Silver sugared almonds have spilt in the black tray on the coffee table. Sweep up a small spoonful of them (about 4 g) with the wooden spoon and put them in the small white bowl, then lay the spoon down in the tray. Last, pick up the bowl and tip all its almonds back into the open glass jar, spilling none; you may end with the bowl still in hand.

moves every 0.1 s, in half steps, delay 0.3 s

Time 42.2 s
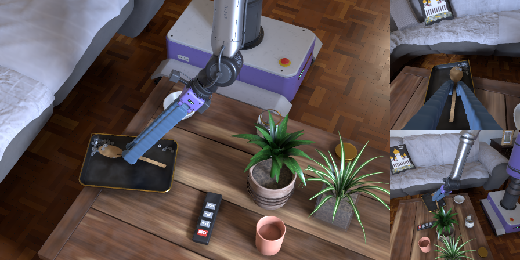C551 R451848510437577491522529593012e525670565

R500498500501500502500
R499496498518502497500
R500498497518502494500
R502496499511502494500
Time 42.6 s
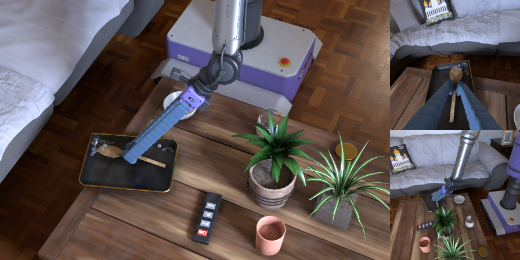C551 R451848510436575487521533592012e525670565

R500498500
hold
hold
R500494500
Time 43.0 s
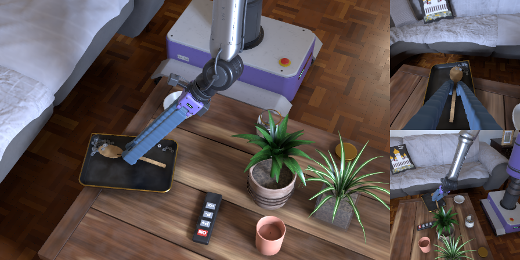C551 R451848509438578497523522595012e525671565

R500488500503500498500
R500480500508500497500
R502472499509500496500
R510470503511498494500
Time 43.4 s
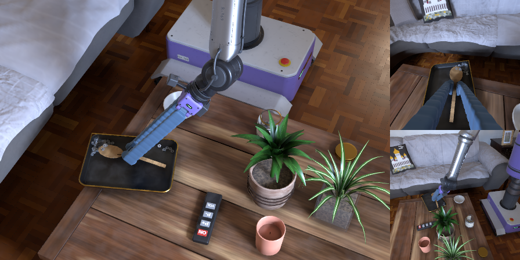C551 R451848509438578497523522595012e525670565

R522470509512498493500
R539474519511500494500
R551480525508500497500
R564488535506498498500
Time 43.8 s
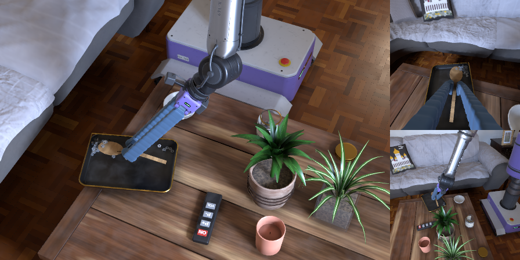C551 R453842510441581501522515596012e524665565

R570492540
R575492541503498498500
R577494543506498498500
R577494543
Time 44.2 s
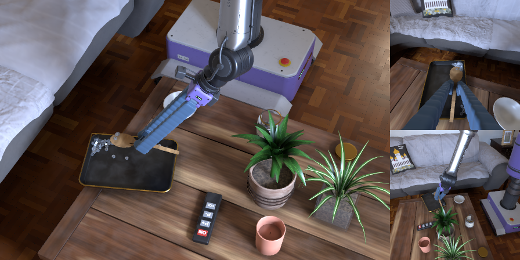C551 R462839515442582504521510597012e530660564

R577496543504500499500
R575496541504498499500
R574494542
R569494543503500498500
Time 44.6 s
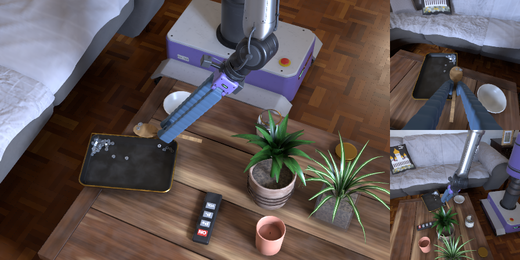C551 R479838524443582504519509598012e542654564

R561498542500498497500
R549500539494498499500
R536500538491500502500
R522502536488500501500
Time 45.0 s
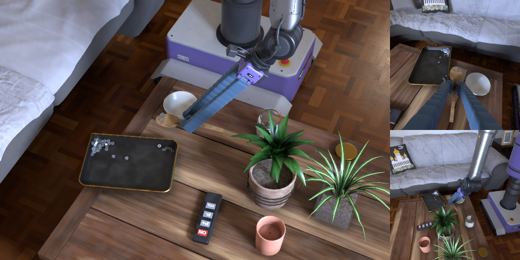C551 R496838533442582504517508598012e554650564

R514504532488500501500
R506504528488502501500
R504502522490502503500
R504502515491500502500
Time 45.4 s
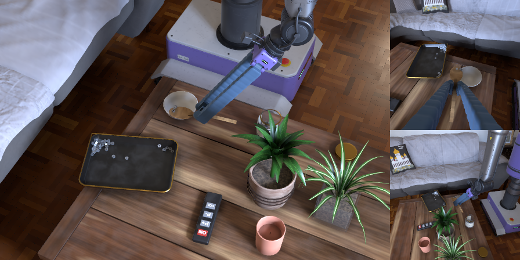C551 R504839541442581497515515598012e563647565

R502500509
hold
R498496501500500500500
R500496500
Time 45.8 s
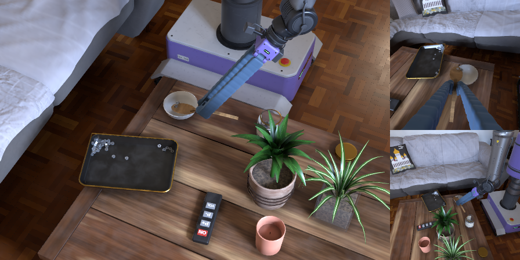C551 R505840546441580490515523596012e566648565

hold
hold
R500498503497500500500
R500496503493500500500
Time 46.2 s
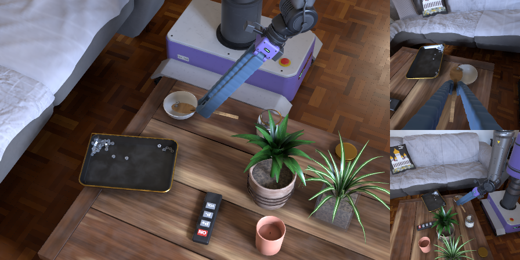C551 R505840546441580490515524596012e566648565

R498494504484498505500
R499492506475498506500
R502496503
R500500500504500499500
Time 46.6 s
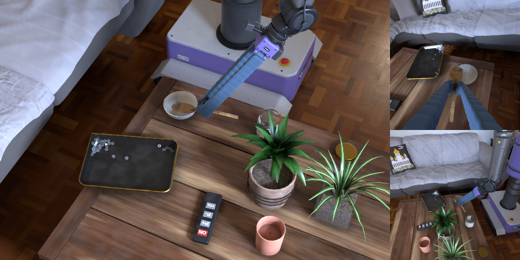C551 R505839546440579487515527595012e567649565

R498502497523502498500
R499502496524502495500
R502500496516502495500
hold
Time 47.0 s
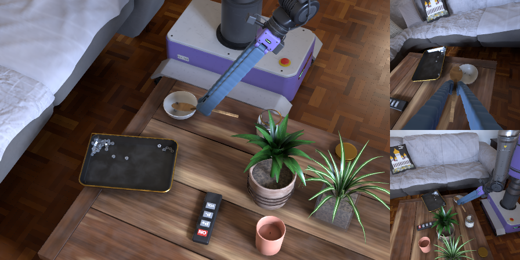C551 R505839547439577482513533594012e568650565

hold
R499498498
hold
hold
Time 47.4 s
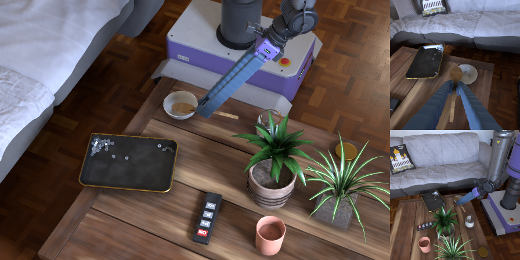C551 R505840546441580491515522596012e566648565

R492496493502498499500
R482494486
R464490472504496495500
R449484458506494495500
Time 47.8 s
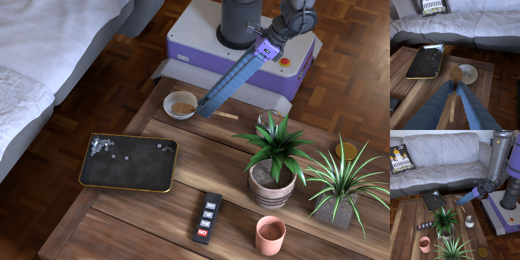C551 R505840546441580490515522596012e565648565

R435484446506492495500
R427484439506492495500
R426488438505492494500
R425492439505490494500
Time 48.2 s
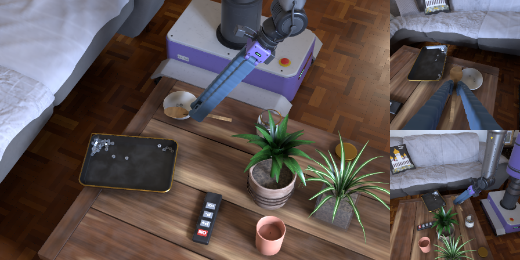C551 R496838538443582492512518598012e553645565

R426496438506490495500
R427496439505490496500
R426498438505490496500
R425500439505490496500
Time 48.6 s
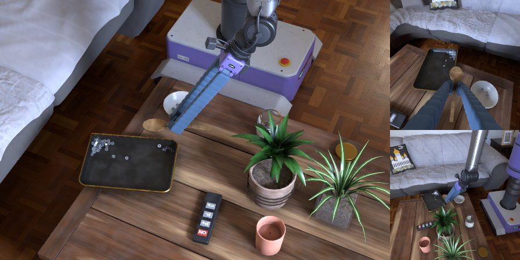C551 R480836525448585494507511599012e536644565

R426504438506490495500
R426506438506488495500
R430514443505490496500
R439520448502490499500
